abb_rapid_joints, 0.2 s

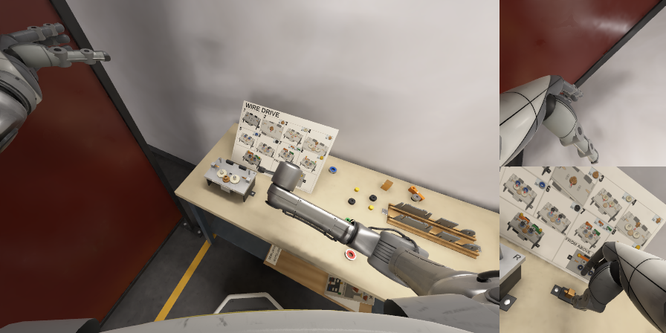R joints 21 26 -50 102 -4 -89 90, 587 -165 88, 5 8 -100, 84 -54 0, 28, tips 14 20 134, 17 81 136, 7 47 80, -11 44 72. L joints 24 73 12 144 -147 76 -41, 552 290 635, 83 -56 -10, -56 -82 -7, 104, tips 9 10 133, 25 -112 135, 6 -113 135, -11 -113 131. Torso joints 888. Base. Camera 130 -3 781, 62 -3 -78, -5 -100 0
T_ROB_R: MoveAbsJ [21.5,25.7,-50.2,101.9,-4.0,-88.6,90.3], vmax, fine, tool0;
T_ROB_R: g_MoveTo 27.7;
T_ROB_R: Set_thumb [13.5,20.1,134.4];
T_ROB_R: Set_index [16.6,81.1,135.7];
T_ROB_R: Set_middle [6.9,46.9,80.2];
T_ROB_R: Set_ring [-10.8,43.7,71.7];
T_ROB_L: MoveAbsJ [24.2,72.6,11.9,143.9,-147.2,76.4,-40.8], vmax, fine, tool0;
T_ROB_L: g_MoveTo 103.7;
T_ROB_L: Set_thumb [8.8,9.9,133.1];
T_ROB_L: Set_index [24.9,-112.5,134.9];
T_ROB_L: Set_middle [6.5,-112.5,135.3];
T_ROB_L: Set_ring [-11.4,-113.3,131.3];
Set_torso [888.4];
Set_base [0.0,0.0,0.0];

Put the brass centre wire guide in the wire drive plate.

T_ROB_R: MoveAbsJ [23.5,26.0,-53.6,98.6,-3.1,-88.4,88.0], vmax, fine, tool0;
T_ROB_R: g_MoveTo 28.0;
T_ROB_R: Set_thumb [13.5,20.8,134.5];
T_ROB_R: Set_index [16.6,80.9,135.7];
T_ROB_R: Set_middle [6.9,47.2,80.3];
T_ROB_R: Set_ring [-10.8,43.8,71.1];
T_ROB_L: MoveAbsJ [24.1,72.5,11.8,144.0,-147.3,76.3,-40.7], vmax, fine, tool0;
Set_torso [889.5];
Set_base [0.0,-0.1,0.0];
